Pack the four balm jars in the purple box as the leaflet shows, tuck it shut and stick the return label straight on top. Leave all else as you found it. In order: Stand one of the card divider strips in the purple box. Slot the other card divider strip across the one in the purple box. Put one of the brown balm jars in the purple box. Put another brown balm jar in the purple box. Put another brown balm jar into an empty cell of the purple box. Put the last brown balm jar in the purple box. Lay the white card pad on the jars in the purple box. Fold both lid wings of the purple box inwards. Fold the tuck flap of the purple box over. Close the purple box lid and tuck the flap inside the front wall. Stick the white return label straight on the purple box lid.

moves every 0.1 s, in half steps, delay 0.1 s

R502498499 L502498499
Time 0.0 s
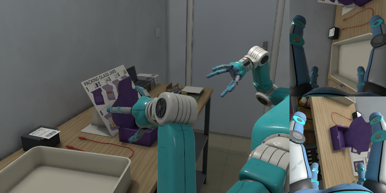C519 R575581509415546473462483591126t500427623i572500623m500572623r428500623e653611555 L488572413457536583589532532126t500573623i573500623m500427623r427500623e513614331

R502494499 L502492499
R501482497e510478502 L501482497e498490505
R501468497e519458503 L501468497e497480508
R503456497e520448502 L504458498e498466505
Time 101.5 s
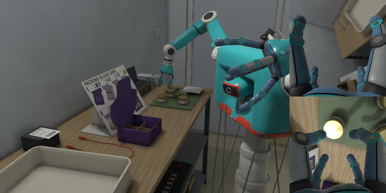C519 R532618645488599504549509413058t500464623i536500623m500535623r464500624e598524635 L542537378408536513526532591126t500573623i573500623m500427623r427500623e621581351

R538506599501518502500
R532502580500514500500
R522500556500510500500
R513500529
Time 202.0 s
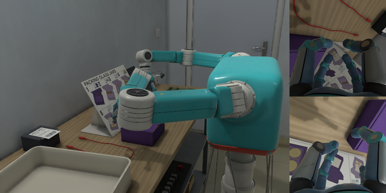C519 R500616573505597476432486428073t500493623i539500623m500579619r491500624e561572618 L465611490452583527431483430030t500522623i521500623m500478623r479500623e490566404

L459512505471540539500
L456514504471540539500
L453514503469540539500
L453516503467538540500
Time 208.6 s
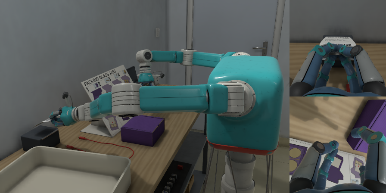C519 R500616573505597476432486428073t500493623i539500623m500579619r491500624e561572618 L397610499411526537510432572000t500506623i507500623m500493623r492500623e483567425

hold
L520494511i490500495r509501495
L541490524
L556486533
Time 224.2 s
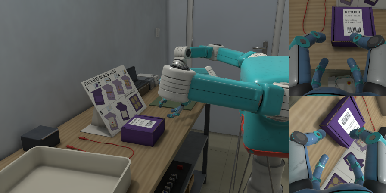C519 R526601553461577449410479537060t500463623i536500623m500537623r464500623e602567626 L518603499431566529483446582060t500537623i536500623m500464623r464500623e519554423

hold
hold
hold
hold
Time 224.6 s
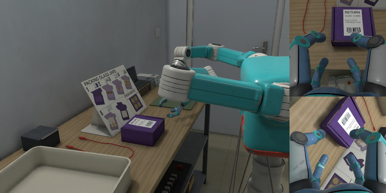C519 R526601553461577449410479537060t500463623i536500623m500537623r464500623e602567626 L518602499431566529483446582060t500537623i536500623m500464623r464500623e519554423

hold
hold
hold
hold
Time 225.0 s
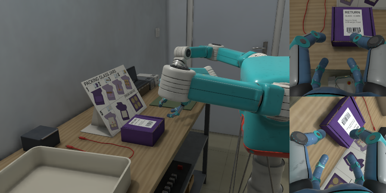C519 R526601553461577449410479537060t500463623i536500623m500537623r464500623e602567626 L518602499431566529483446582060t500537623i536500623m500464623r464500623e519554423

hold
hold
hold
hold
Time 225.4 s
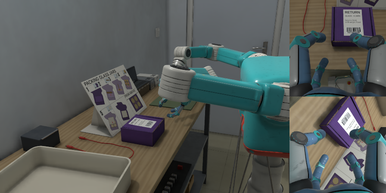C519 R526601553461577449410479537060t500463623i536500623m500537623r464500623e602567626 L518602499431566529483446582060t500537623i536500623m500464623r464500623e519554423

hold
hold
hold
hold
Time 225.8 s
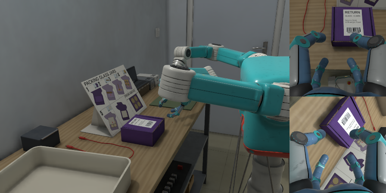C519 R526601553461577449410479537060t500463623i536500623m500537623r464500623e602567626 L518602499431566529483446582060t500537623i536500623m500464623r464500623e519554423

done
